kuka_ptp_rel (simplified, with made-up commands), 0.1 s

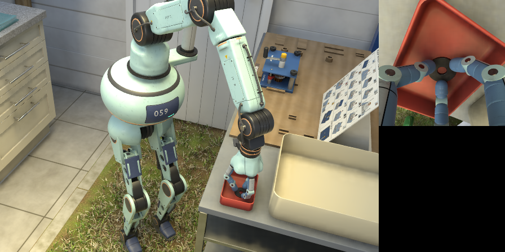R joints 1 49 86 0 41 -43, 564 -12 860, -1 0 -100, 74 67 0, 26, tips 0 -18 145, 19 9 146, -20 11 146. Torso joints 310. Base. Camera 1181 -714 1755, -64 49 -59, 56 82 8

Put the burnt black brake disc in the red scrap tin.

GRIP(35.1)
SET_thumb({thumb_x 0.0, thumb_y -1.5, thumb_z 0.8})
SET_index({index_x 1.1, index_y 0.6, index_z 0.9})
SET_middle({middle_x -1.0, middle_y 0.7, middle_z 1.0})
